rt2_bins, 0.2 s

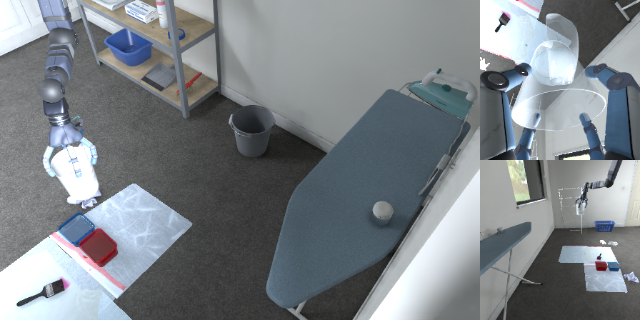R 457 -38 1043, 39 -3 -92, 86 36 35, 115, tips 0 -69 146, 62 0 147, 1 63 146, -63 -1 146. Base. Camera 1360 301 1994, -64 15 -76, 24 97 -1

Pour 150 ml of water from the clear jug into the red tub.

0 128 128 128 128 128 128 84 128 128 128 128 128 128 128 128 128 128 128 128 113 101 122
